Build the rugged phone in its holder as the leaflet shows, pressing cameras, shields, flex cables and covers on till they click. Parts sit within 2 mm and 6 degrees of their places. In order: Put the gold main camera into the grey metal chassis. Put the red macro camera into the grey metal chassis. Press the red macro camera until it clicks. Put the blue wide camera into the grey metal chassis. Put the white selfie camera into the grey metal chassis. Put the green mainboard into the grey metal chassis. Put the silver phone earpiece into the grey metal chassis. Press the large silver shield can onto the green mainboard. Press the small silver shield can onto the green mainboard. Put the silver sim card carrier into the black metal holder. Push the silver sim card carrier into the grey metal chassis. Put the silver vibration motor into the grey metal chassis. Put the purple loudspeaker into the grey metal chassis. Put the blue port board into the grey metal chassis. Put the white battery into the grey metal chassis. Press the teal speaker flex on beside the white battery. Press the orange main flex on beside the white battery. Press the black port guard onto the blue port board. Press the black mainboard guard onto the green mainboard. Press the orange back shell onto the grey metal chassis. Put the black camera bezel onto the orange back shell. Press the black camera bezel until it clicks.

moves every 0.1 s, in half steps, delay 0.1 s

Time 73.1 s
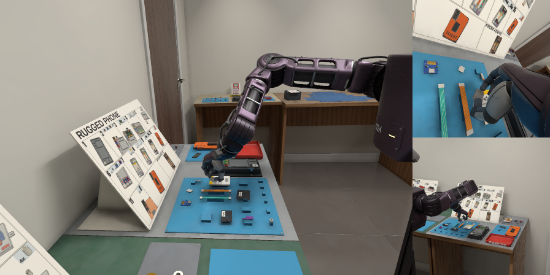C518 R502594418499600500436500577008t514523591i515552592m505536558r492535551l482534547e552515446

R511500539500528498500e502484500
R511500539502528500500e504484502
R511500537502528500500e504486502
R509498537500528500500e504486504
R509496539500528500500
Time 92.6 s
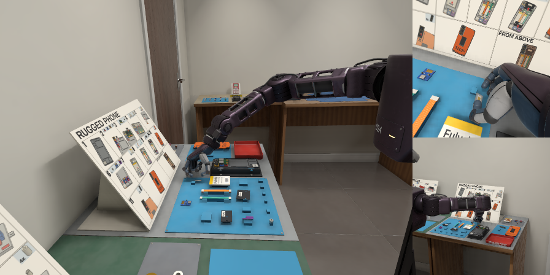C518 R489601433501586449403512519015t514520591i514559592m505536562r492534555l482533550e569534474

Re500496500
hold
hold
hold
R502502498
R502508498
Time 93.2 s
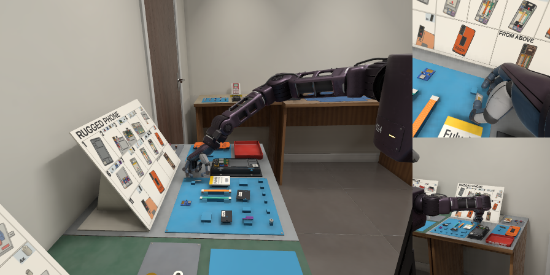C518 R489601433501586450403512519015t514520591i514559592m505536562r492534555l482533550e568534474

R502512498
R502512498
R502510498
R502510498502498498500
R502508498
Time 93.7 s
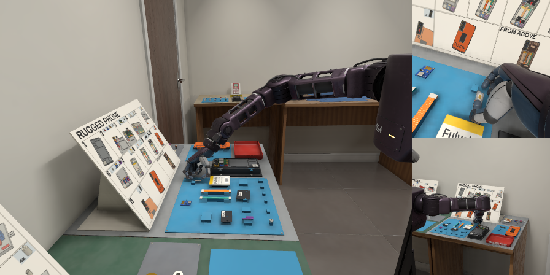C518 R489604433501586450403512519015t514520591i514559592m505536562r492534555l482533550e568535473

R502506498
hold
hold
Rt501505500i501495500
hold
Ri501495500
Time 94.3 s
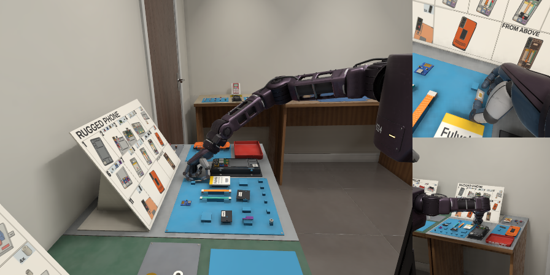C518 R489605433503587450402513518014t514520591i514558592m505536562r492534555l482533550e568536473

Ri500495500
Rt500501500i500495500
Rt500502500i501495500
Rt500503500i501495500
Rt500503500i501495500
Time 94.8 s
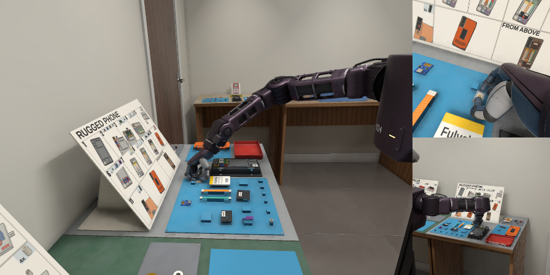C518 R489605433503587450402513518005t515525591i515550592m505536562r492534555l482533550e568536473

Rt500503500i500495500
Rt500504500i500495500
Rt500504500
Rt500504500
Rt500505499
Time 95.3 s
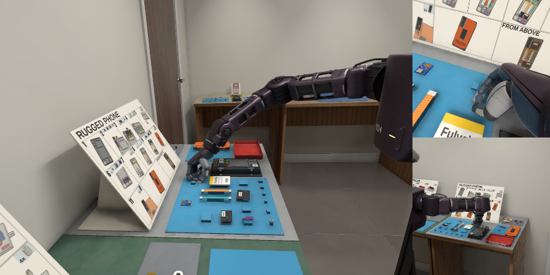C518 R489605433503587450402513518000t515530591i516543592m505536562r492534555l482533550e568536473

Rt500505499
Rt500501499i500499499
Rt500502499i501497498m500500499r500500499l501500499
Rm500500498r500500498l501500498
Rt500502498m500500497
R502496498r500500498l500500498
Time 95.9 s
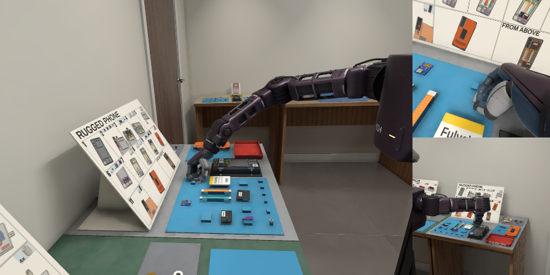C518 R489605433503587450402513518000t514533591i517542592m505536561r492534554l482533548e568536473

R502492498m500500498r500500498
R502488498m500501498l500501499
R502488498
R502488498
R502488498
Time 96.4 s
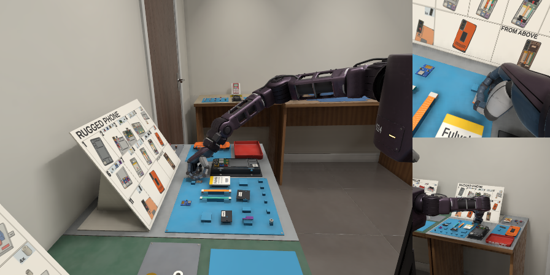C518 R489604433503587450402513518000t514533590i517542591m505537558r492534551l482534547e568535473

R502488498
R500488498
R500490498t500501500i500499499
Rt500495501i499507500m500499502r500500501l500500501
Rt500489500i499515500m500499504r500500503l500499502
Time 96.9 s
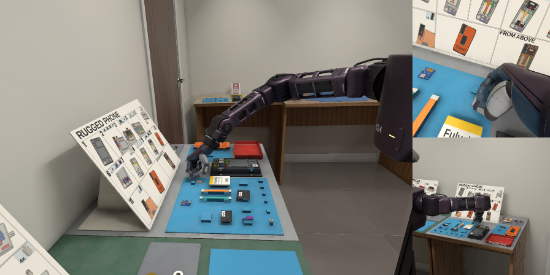C518 R489601432503587450402513518000t514533590i516543591m505537558r492534551l482534547e568534473

Rt500487501i498516500m500500504r500500504l500499503
Rr500500502
Rt500495500r500500501
Ri499501500m500500501
hold
hold
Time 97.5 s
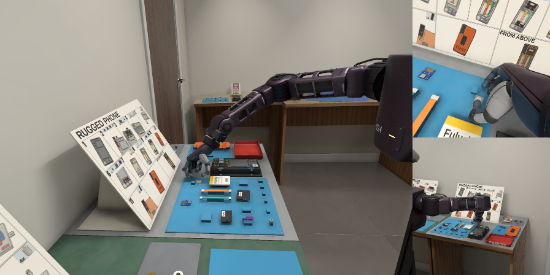C518 R489601433503587450402513518016t514519590i514559591m505537562r492534555l482533550e568534474

hold
R502478498
R502456498e507468509
R502440498
R502442498
R502444498
R502446500
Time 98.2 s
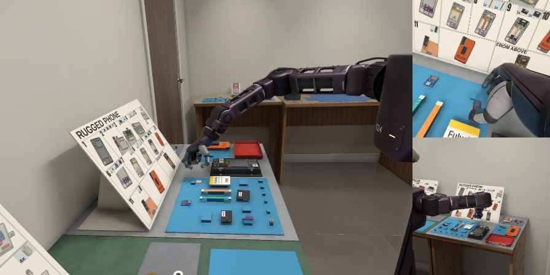C518 R489592432502587450402513518016t514519590i514559591m505537562r492534555l482533550e569528475

R502462498
hold
R502498498500500500500
R502500498
hold
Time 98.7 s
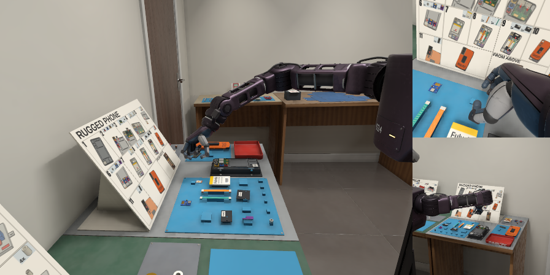C518 R489585433502587450402513518016t514519590i514559591m505537562r492534555l482533550e570525476

hold
R506494498502494500500t500502500i500498500
R508490499504486502500t500504499i501496499m500500498r500500498l500500499
R508496499508474501500t500501500i500499500m500500499r500500501l501500500
R506508498510466503500t500504499i500497499m500500498r500500499l500500499
R502516496512462503500t500499501i500501501m500500501r500500501l500500501
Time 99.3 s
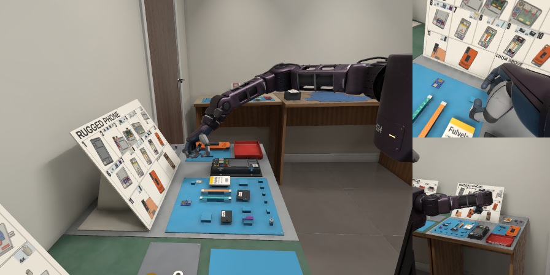C518 R490584433508588454401512507013t514521590i514557591m505537561r492534555l482533549e571525477

R502518496512462505500
R500516496512460505500
R502514496513460507500
R502512496513460507500e487512483
R501512494513462507500
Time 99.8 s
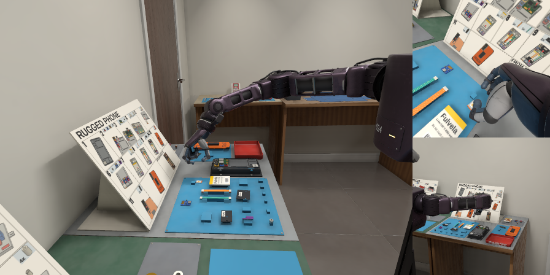C518 R490589433517593467403509476014t514521591i515557592m505537562r492534555l482533550e568532474

R502514496511462507500
R502514496511462507500
R502512498509460509500
R502512496509460511500
R502512496509462511500
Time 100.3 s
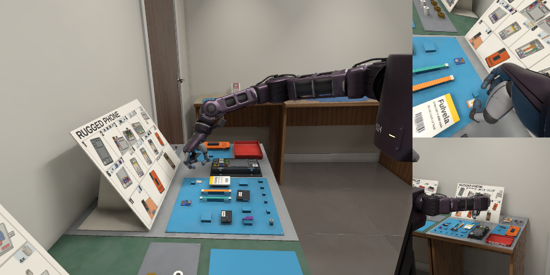C518 R491592433519596481416506447014t514521591i515558592m505537562r492534555l482533550e565535469

R502514496509462511500
R502512496507460511500
R504514496507460511500
R504512496505462512500
R502514498505462512500
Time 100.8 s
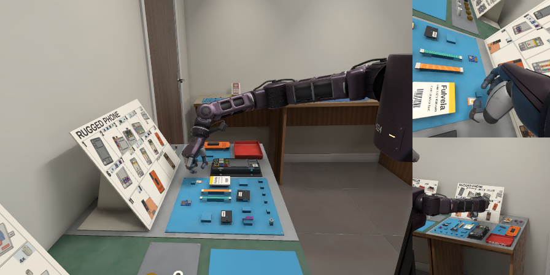C518 R491596433514599493437503423014t514521591i515558592m505537562r492534555l482533550e562539465

R504516498505462512500
R504516498505460514500
R504516496503460514500
R504518498501462512500
R502524498501466510500
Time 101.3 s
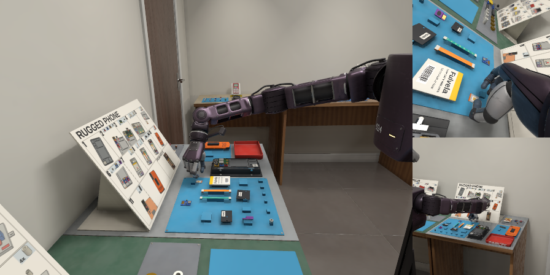C518 R491600433505600499465501406014t514521591i515558592m505537562r492534555l482533550e559543459

R502524498501472510500
R502518498
R502508498500494502500
hold
hold
